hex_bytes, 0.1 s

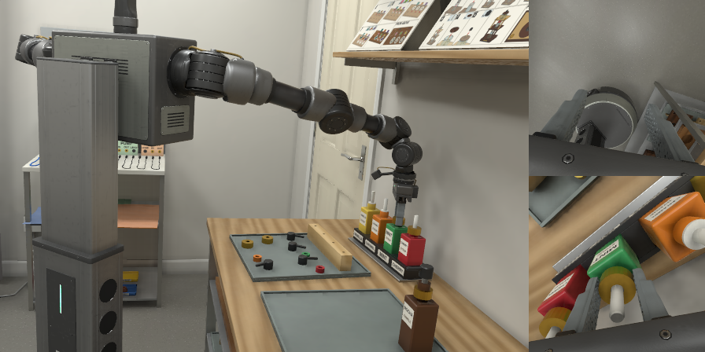R 451 450 1484, 0 100 0, 16 0 99, 37. L -626 364 1937, 0 100 0, 96 0 28, 68. Base. Camera 598, 2 22 97, 100 -7 0

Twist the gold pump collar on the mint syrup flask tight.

8008008008008008008F480080080080080080062E800800800
